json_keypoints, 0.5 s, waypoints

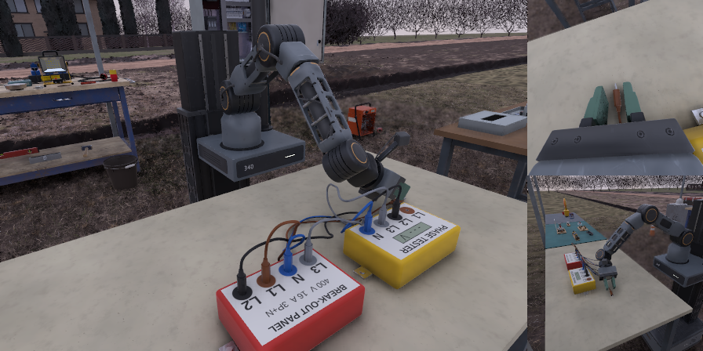R 613 98 893, 14 84 -53, 99 -16 1, 27. Base. Camera 995 -531 1231, -76 50 -40, 56 83 -3
{"arm": {"points": [596.9, -2.9, 956.4, 590.2, 101.3, 892.7, 636.3, 93.9, 893.0]}, "base": [0.0, 0.0, 0.000]}

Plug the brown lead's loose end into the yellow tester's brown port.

{"arm": {"points": [596.4, -1.8, 936.3, 592.2, 101.6, 872.3, 632.5, 95.5, 872.6]}, "base": [0.2, 0.0, 0.000]}
